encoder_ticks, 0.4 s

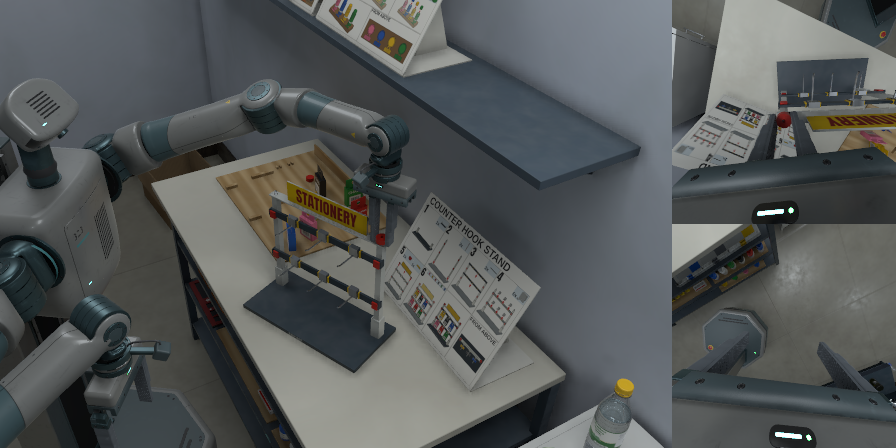R joints 102 83 -78 138 -71 105 -123, 353 -409 1014, 0 0 -100, 0 -100 0, 128. L joints 112 9 -107 49 -65 95 103, 758 95 1084, 0 0 -100, -91 42 0, 26. Torso joints 637. Base. Camera 800 -1083 1999, -10 80 -60, 99 12 0
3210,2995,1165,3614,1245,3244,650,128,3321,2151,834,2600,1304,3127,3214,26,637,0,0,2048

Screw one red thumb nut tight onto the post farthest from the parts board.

3211,2995,1165,3614,1245,3244,650,128,3307,2156,876,2602,1268,3145,2794,0,637,0,0,2048
